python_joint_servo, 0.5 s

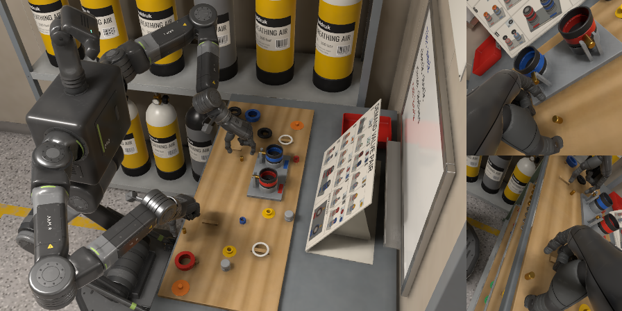R joints 72 66 -80 130 88 -53 -18, 327 -149 885, 0 0 -100, 21 98 0, 47, tips 15 4 124, 15 89 125, 6 44 74, -10 41 66, -22 39 59. L joints 107 49 -121 129 44 -68 97, 433 180 880, 0 0 -100, -100 -5 0, 40, tips 15 -9 125, 15 -84 125, 7 -44 74, -10 -41 66, -21 -39 60. Torso joints 268. Base. Camera 735 -979 2049, -19 68 -70, 97 23 -5
right.servo_j([1.263, 1.158, -1.405, 2.276, 1.539, -0.918, -0.319])
right.gripper.move(0.047)
right.move_thumb(0.015, 0.004, 0.124)
right.move_index(0.015, 0.089, 0.125)
right.move_middle(0.006, 0.044, 0.074)
right.move_ring(-0.010, 0.041, 0.066)
right.move_little(-0.022, 0.039, 0.059)
left.servo_j([1.870, 0.852, -2.117, 2.243, 0.769, -1.184, 1.691])
left.gripper.move(0.040)
left.move_thumb(0.015, -0.009, 0.125)
left.move_index(0.015, -0.084, 0.125)
left.move_middle(0.007, -0.044, 0.074)
left.move_ring(-0.010, -0.041, 0.066)
left.move_little(-0.021, -0.039, 0.060)
torso.move(0.268)
base.move(0.000, 0.000, 0.000)

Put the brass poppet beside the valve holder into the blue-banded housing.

right.move_thumb(0.015, 0.005, 0.124)
right.move_middle(0.006, 0.043, 0.075)
right.move_ring(-0.010, 0.040, 0.065)
right.move_little(-0.021, 0.039, 0.059)
left.servo_j([1.809, 0.843, -2.128, 2.223, 0.699, -1.174, 1.720])
left.gripper.move(0.014)
left.move_thumb(0.015, -0.027, 0.125)
left.move_index(0.015, -0.066, 0.126)
left.move_little(-0.021, -0.039, 0.059)
